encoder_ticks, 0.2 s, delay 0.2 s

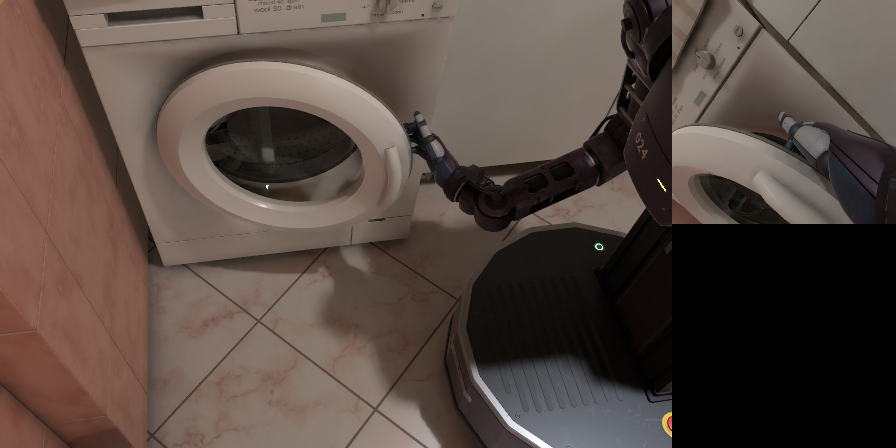R joints -23 7 -12 102 -93 -67 -168, 362 -281 522, 96 -28 0, -28 -96 0, 0, tips 54 80 67, 19 67 88, 4 71 93, -11 66 89, -26 57 77. Torso joints 375. Camera 594 448 1417, -10 -54 -83, -99 15 2
1788,2133,1912,3214,994,1286,139,0,54,80,67,19,67,88,4,71,93,-11,66,89,-26,57,77,375

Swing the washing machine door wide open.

1801,2100,1857,3199,949,1284,134,0,54,80,67,20,67,88,4,71,93,-11,66,89,-26,57,76,375
